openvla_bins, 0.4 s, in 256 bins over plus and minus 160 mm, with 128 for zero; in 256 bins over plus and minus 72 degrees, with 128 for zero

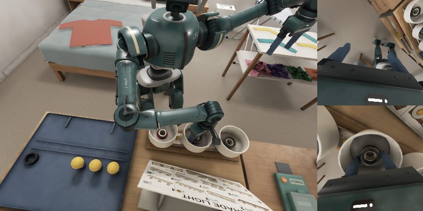R 178 145 703, -8 59 80, -86 37 -35, 60. L 507 -240 628, -7 58 81, -89 33 -32, 110. Base. Camera 736, 7 -58 -81

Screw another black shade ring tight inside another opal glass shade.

128 128 128 134 79 62 138 128 128 128 128 128 128 255 128 128 128
